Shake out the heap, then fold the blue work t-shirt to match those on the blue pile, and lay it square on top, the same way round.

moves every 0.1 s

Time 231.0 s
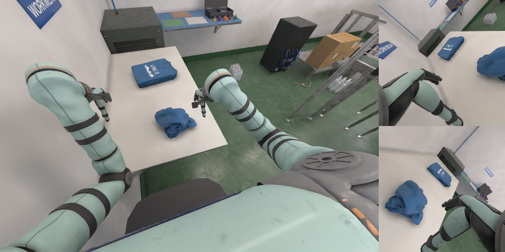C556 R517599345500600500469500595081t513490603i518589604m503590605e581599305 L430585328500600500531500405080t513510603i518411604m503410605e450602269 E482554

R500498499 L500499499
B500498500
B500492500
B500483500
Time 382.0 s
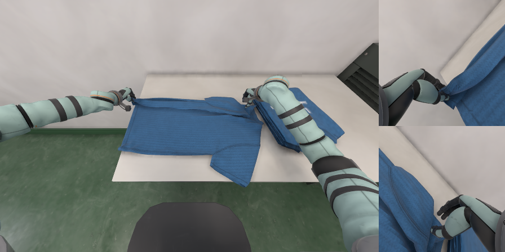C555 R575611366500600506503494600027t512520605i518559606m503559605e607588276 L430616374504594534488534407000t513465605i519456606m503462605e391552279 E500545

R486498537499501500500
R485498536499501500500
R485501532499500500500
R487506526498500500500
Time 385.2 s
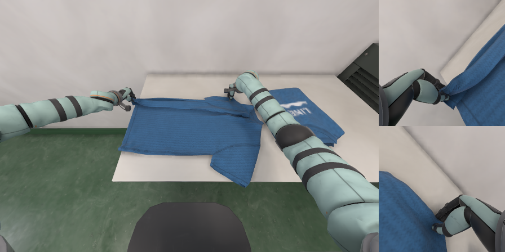C555 R563624389500600500504500600011t513526605i518549606m503550606e583579294 L430616374504594534488534407000t513465605i519456606m503462605e391552279 E500545

Rt500505500i500493500m500494500
Rt500506500i500493499m500494500
Rt500506500i500493498m500494500
Rt500507499m500494499
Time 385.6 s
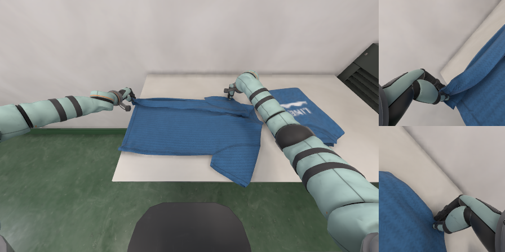C555 R563623389500600500504500600000t513530606i518542606m503543606e583579294 L430616374504594534488534407000t513465605i519456606m503462605e391552279 E500545

R501500498i499498499m500498499
Rt502522492i497487494m501492496
Rt505537480i496477487m502487492
R501499499t507545469i494472481m502483489
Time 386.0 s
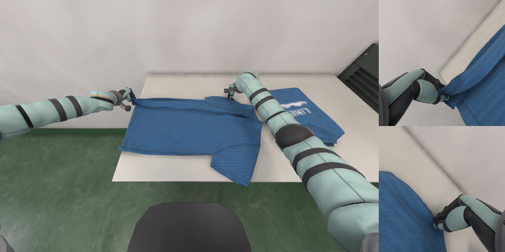C555 R564624389500600500504500600000t512532605i519538604m503541606e583579294 L430616374504594534488534407000t513465605i519456606m503462605e391552279 E500545

Ri494475483
Ri495475482
R500499498t508541471
hold
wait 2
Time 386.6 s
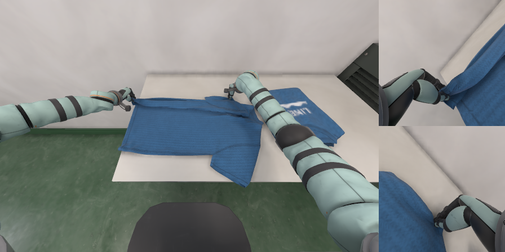C555 R564624389500600500504500600000t511535604i518537604m503541606e583579294 L430616374504594534488534407000t513465605i519456606m503462605e391552279 E500545

R500494499501500500500 L501497501
R500488499502500500500 L501495504
R500482500504500500500 L501493508
R500477502505500500500 L500492511
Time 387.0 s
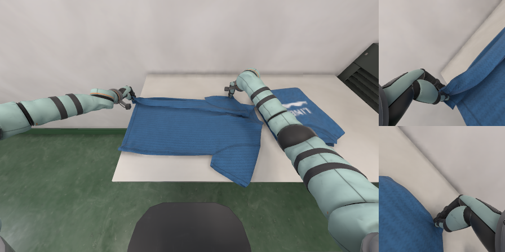C555 R563619389500600503504497600000t511536604i517534603m503542606e585579293 L430614376504594534488534407000t513465605i519456606m503462605e392551280 E500545

R500476503505500500500i496478484 L501492512
R499476504505500500500 L501493513
R499477505505500500500 L500494514
R499478505505500500500 L501495514
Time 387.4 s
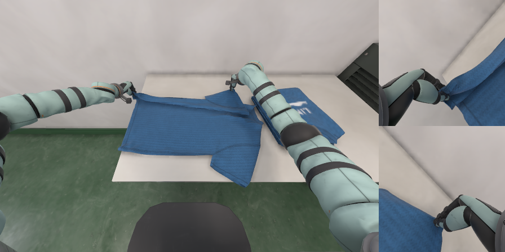C555 R563609392500599511504489599000t511536604i517534602m503542606e586577294 L430612383505594534488534407000t513465605i519456606m503462605e396549284 E500545

R499478506505500500500 L500496514
R499479507505500500500 L500497515
R499479508505500500500 L501499515
R499479509506500500500 L501499516501499500500
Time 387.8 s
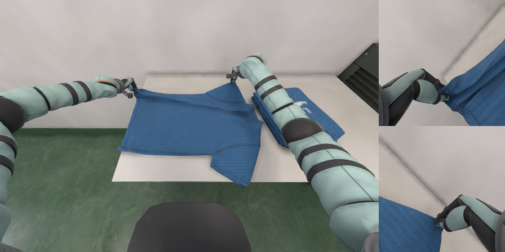C555 R562600396500598518504482598000t511536604i517534602m503542606e585574296 L430612390505594534488534407000t513465605i519456606m503462605e402548289 E500545

R499480511506500499500 L500498517502499500500
R498480512505500499500 L500499517
R498482513505500500500 L500500517501500500500
R499482514506500500500 L500499517
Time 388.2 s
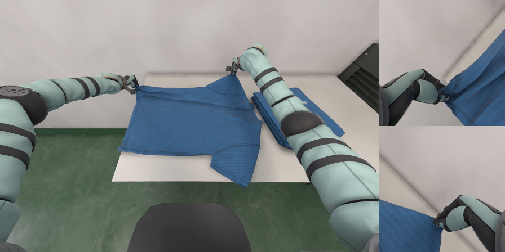C555 R561593401501597525504475597000t511536604i517534602m503542606e583569298 L430613397505594535488535407000t513465605i519456606m503462605e413547296 E500545

R499485511505500500500 L500497514502499500500
R500489507503500500500 L501492511
R500493502 L502496504501500501500
hold
